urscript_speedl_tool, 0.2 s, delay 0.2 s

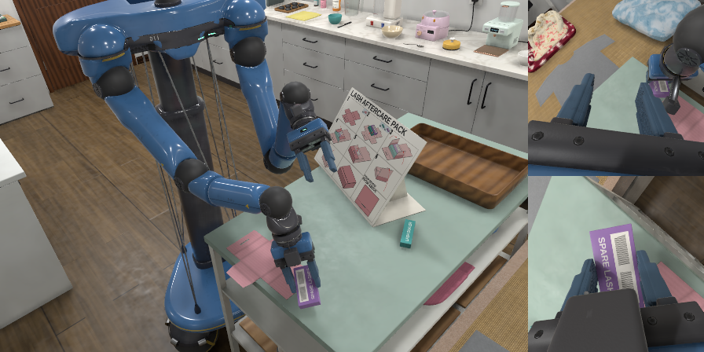R 37 813 682, 26 92 -30, -96 27 0, 51. L 90 584 825, 20 51 -84, -88 46 7, 52. Base. Camera 897, -5 58 81, 100 8 0

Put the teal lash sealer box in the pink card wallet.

speedl(in_tool([0.000, 0.000, 0.000, 0.00, 0.00, 0.00]), a=5) # right
rq_move(128) # right
speedl(in_tool([-0.183, -0.106, 0.145, -0.35, -0.55, 0.02]), a=5) # left
rq_move(113) # left
set_base([0.000, 0.000, 0.00])
